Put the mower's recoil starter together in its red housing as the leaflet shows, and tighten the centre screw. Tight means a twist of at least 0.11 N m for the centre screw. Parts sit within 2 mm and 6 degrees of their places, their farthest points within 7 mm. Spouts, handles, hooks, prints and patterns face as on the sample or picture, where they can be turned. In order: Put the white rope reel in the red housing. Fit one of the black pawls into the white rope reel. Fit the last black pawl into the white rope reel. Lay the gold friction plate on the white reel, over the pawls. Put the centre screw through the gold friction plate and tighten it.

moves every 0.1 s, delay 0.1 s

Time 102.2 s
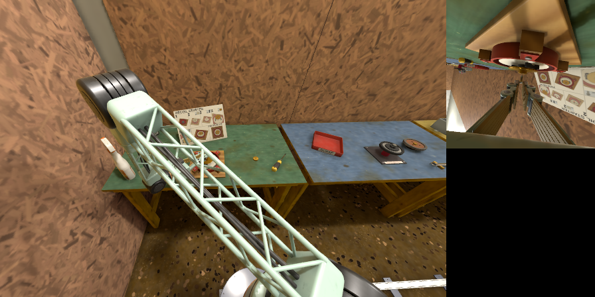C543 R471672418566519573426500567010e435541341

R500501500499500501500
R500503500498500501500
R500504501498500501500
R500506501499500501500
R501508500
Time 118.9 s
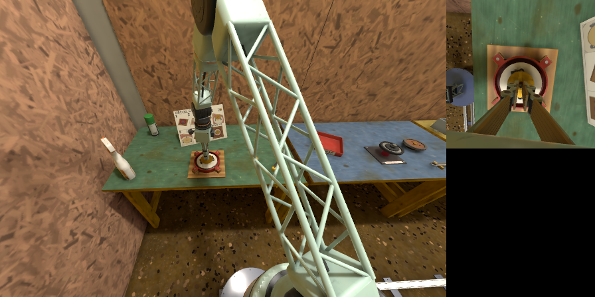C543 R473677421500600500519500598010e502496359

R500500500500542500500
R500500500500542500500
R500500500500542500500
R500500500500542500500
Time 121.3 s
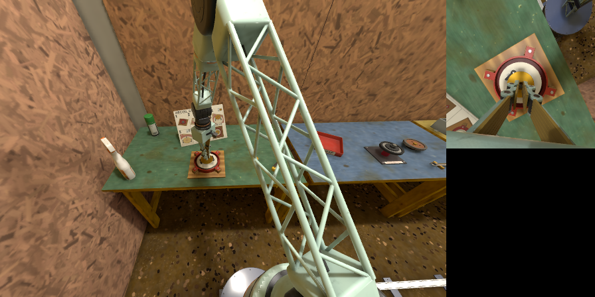C543 R473677421500600500431500428010e502496359

R500499500500514500500
R500499500500506500500
R500501500
hold
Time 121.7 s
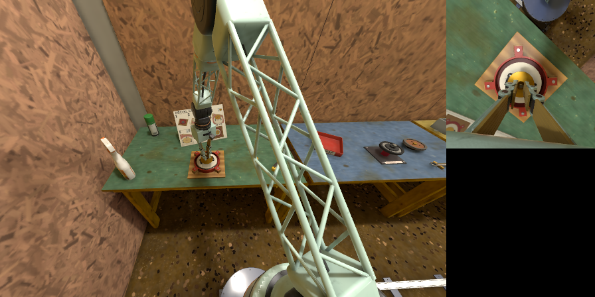C543 R473677421500600500418500443018e502496359

hold
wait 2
R500500500500484500500
R500500500500469500500
R500500500500461500500
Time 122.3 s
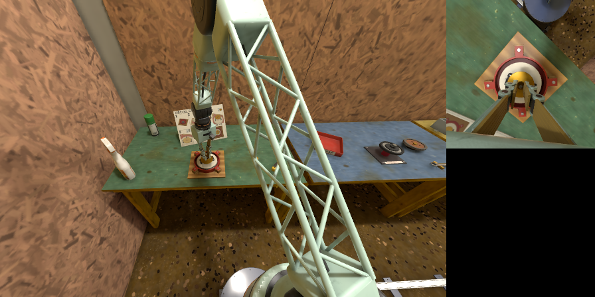C543 R474677421500600500428500431018e502496359

R500500500500459500500
R500500500500458500500
R500500500500458500500
R500500500500458500500
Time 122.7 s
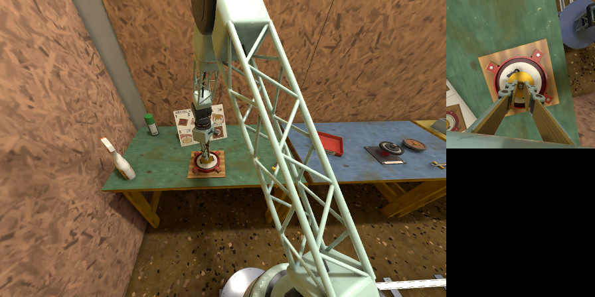C543 R473677421500600500480500402018e502496359

R500500500500458500500
R500500500500457500500
R500500500500457500500
R500500500500458500500
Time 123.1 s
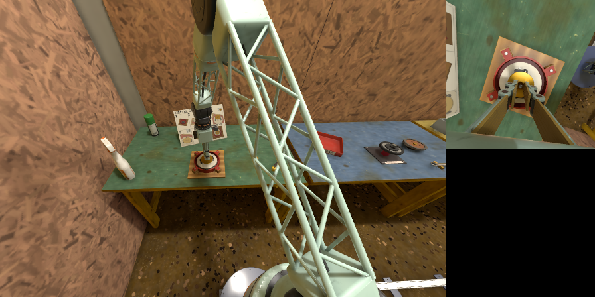C543 R473677421500600500541500409018e502496359

R500500500500458500500
R500500500500458500500
R500500500500458500500
R500500500500458500500
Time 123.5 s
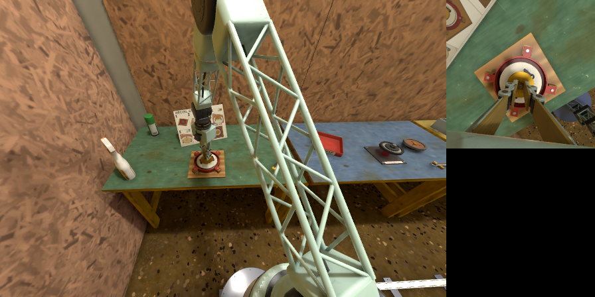C543 R473677421500600500586500450018e502496359

R500500500500458500500
R500500500500458500500
R500500500500458500500
R500500500500458500500
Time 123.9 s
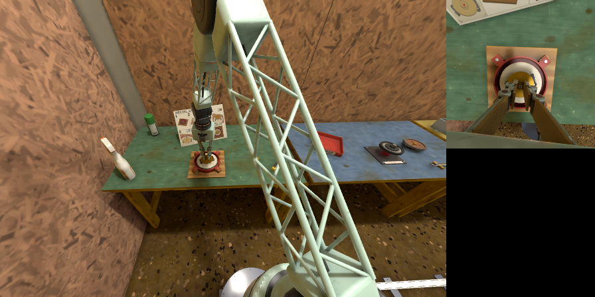C543 R473677421500600500600500509018e502496359

R500500500500458500500
R500500500500458500500
R500500500500458500500
R500500500500458500500
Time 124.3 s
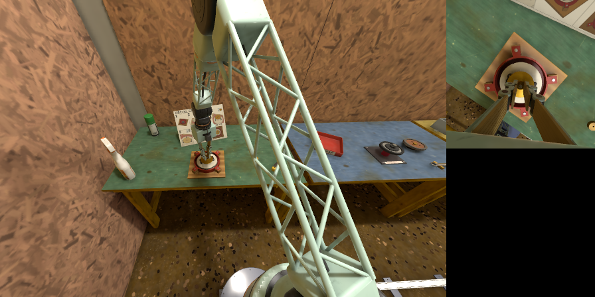C543 R473677421500600500575500566018e502496359

R500500500500458500500
R500500500500458500500
R500500500501458500500
R500500500501458500500
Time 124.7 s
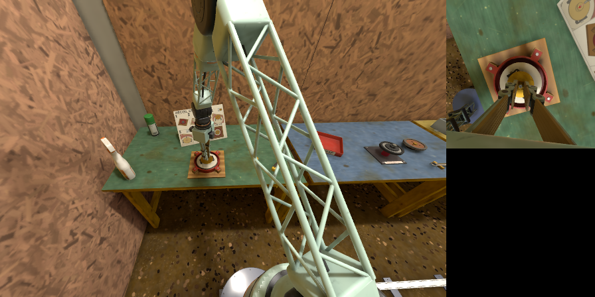C543 R473677421500600500523500597018e502496359

R500500499500458500500
R500500500500458500500
R500500500500458500500
R500500500500458500500
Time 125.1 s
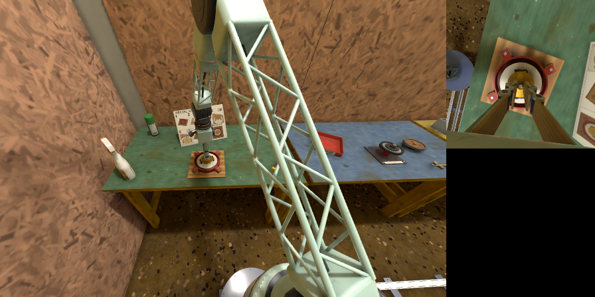C543 R473677421500600500462500593018e502496359

R500500500500458500500
R500500500500458500500
R500500500500459500500
R500500500500458500500
